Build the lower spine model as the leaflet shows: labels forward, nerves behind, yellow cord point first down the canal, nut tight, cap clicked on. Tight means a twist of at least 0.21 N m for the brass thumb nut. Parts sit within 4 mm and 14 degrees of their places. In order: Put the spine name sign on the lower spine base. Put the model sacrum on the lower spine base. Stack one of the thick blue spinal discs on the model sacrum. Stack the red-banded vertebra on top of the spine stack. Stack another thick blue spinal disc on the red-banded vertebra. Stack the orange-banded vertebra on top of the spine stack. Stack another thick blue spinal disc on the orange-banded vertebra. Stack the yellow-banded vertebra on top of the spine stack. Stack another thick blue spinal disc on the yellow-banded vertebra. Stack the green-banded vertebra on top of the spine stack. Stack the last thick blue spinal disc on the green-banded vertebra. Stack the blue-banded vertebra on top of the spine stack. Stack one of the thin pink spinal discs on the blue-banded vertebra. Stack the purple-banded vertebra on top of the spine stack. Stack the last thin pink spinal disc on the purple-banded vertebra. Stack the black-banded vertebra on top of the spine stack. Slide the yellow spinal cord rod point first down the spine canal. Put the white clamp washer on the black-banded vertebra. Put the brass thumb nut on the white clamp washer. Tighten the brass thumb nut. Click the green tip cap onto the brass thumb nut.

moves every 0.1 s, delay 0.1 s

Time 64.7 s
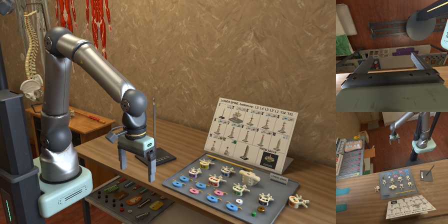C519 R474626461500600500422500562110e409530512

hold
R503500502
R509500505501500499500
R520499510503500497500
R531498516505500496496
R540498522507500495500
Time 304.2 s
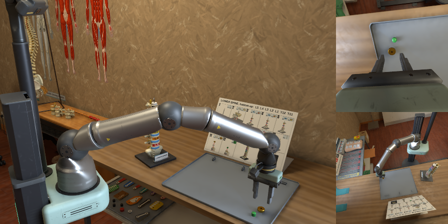C519 R587679496500600500422500563043e501591494

R500523500
R500516500
R500507500
R500502500
hold
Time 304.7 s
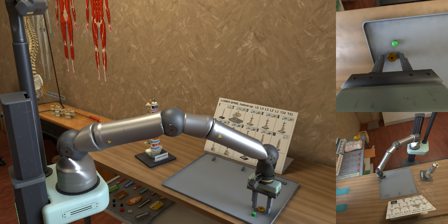C519 R587686496500600500422500563043e502595494

hold
R500500500500500500460
R500500500500500500460
R500500500500500500473
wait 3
R500494500
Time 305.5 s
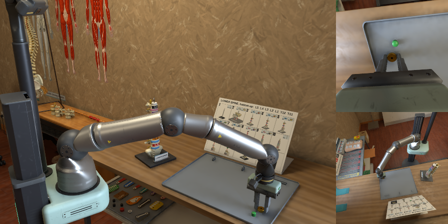C519 R587686496500600500422500563027e502595494

R499486500
R498475502
R496467504500499500500
R490464511500497501500
R483465518500495501500e485466502
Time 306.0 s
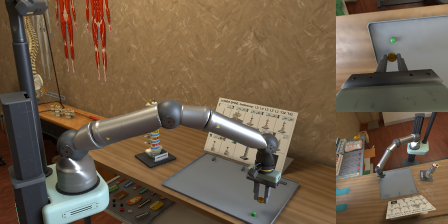C519 R585674498500600500421500562027e500588495

R476469526500492500500e481461503
R471472530500491500500
R469474533500491501500
R469474533500491501500
R468475532500491500500
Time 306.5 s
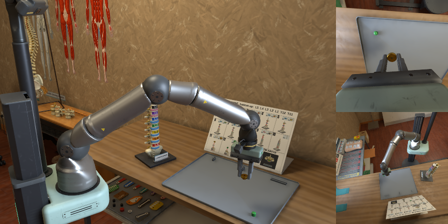C519 R571658513500600500413500549027e489567498

R468475533500491500500
R469474534500491501500
R469474533500491501500
R469474533500491501500
R469475533500491500500
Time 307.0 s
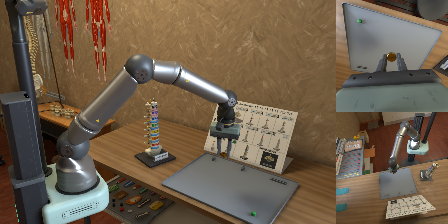C519 R553644532500600500406500533027e476551504

R469475533500490500500
R468474532500490501500
R469474533500491501500
R469475532500491500500
R469475533501491500500
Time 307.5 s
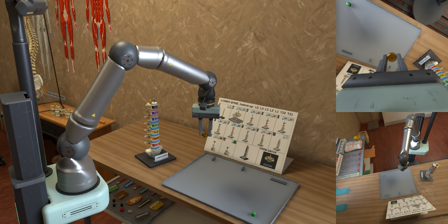C519 R534628552500600500401500513027e459539511

R469475533500491501500
R469475533500491501500
R469474533500491500500e483492504
R469474532500491500500
R469475532500491500500
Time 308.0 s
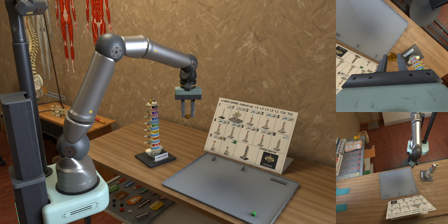C519 R519615568500600500400500498027e451535514

R469475533500490501500
R469474533500491501500
R469475533500491500500
R468476533500491500500
R467479534500492501500
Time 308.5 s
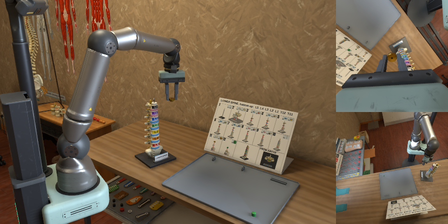C519 R501601586500600499402500480027e443532518

R468483535501494501500
R469488534501496500500
R471493530500498500500
R479497522500499500500
R487499513
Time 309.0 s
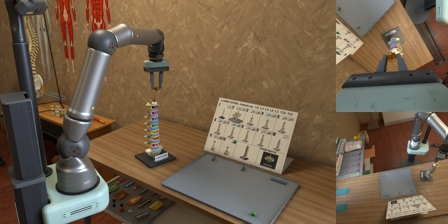C519 R484594604500600500404500471027e442533524

R494500506
hold
hold
hold
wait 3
R500505499500499500500
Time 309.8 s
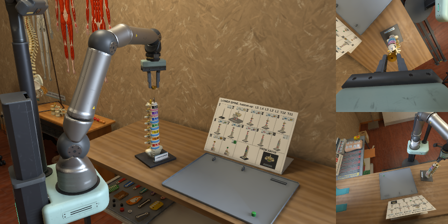C519 R482594606500600500404500471027e442533526

R500512499
R501517499
R501519500
R500516500
R499513500
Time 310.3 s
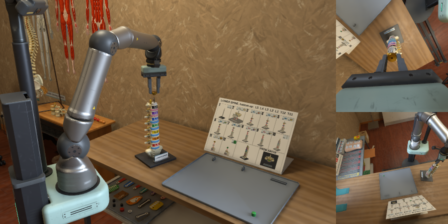C519 R482602606500600500404500471027e443533526

R500509500
R500506500
R500503500
hold
hold
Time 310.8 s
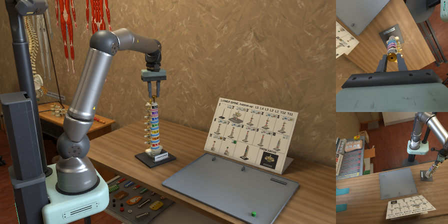C519 R482606606500600500404500471027e443534526

hold
R500502500
R500505500
R500507500
R500508500
R500507500
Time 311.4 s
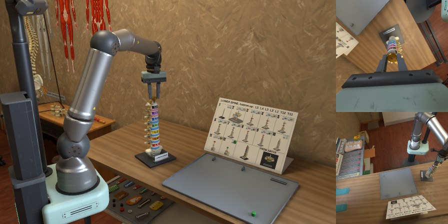C519 R482608606500600500404500471027e443534526

R500506500
hold
hold
R500501500500521500500
R500501500500542500500
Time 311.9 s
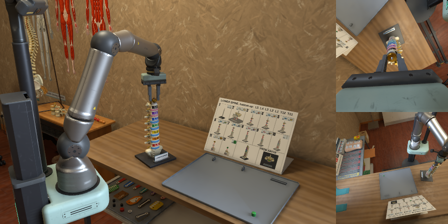C519 R482610606500600500401500483027e443534526

R500501500500548500500
R501501500500548500500
R501501500500549500500
R501501500500549500500
R501501500500549500500e498500501
